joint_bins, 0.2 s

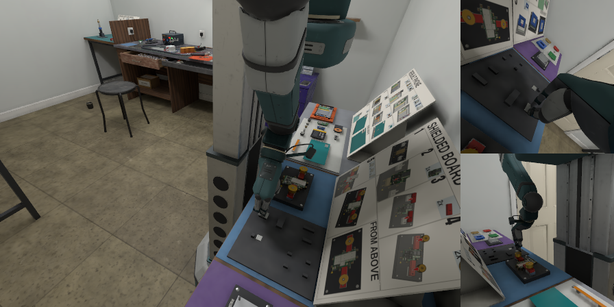R joints 88 90 135 -82 2, 83 -231 28, 2 -1 -100, 0 -100 1, 0, tips 15 38 124, 16 54 126, 6 44 66. Torso joints 908. Base. Camera 166 -620 483, -36 73 -58, 89 46 4

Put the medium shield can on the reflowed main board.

128 126 130 128 128 0 128 128 128 128 128 128 128 128 128 128 128 128 128
